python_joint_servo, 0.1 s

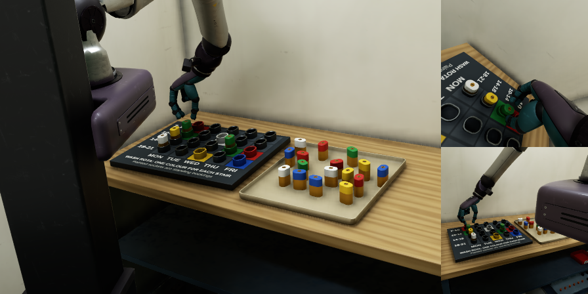R joints 25 78 25 64 19 40 -104, 646 0 87, 0 0 -100, 35 94 0, 28, tips 15 25 124, 24 69 126, 7 69 125, -10 41 60, -22 40 55. Torso joints 913. Camera -842 -457 629, 90 22 -39, 20 -98 -9
arm.servo_j([0.436, 1.363, 0.442, 1.111, 0.333, 0.704, -1.809])
arm.gripper.move(0.028)
arm.move_thumb(0.015, 0.025, 0.124)
arm.move_index(0.024, 0.069, 0.126)
arm.move_middle(0.007, 0.069, 0.125)
arm.move_ring(-0.010, 0.041, 0.060)
arm.move_little(-0.022, 0.040, 0.055)
torso.move(0.913)

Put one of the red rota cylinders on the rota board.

arm.servo_j([0.548, 1.276, 0.452, 1.247, 0.354, 0.656, -1.819])
arm.gripper.move(0.029)
arm.move_thumb(0.015, 0.025, 0.125)
arm.move_ring(-0.011, 0.040, 0.064)
arm.move_little(-0.022, 0.040, 0.057)
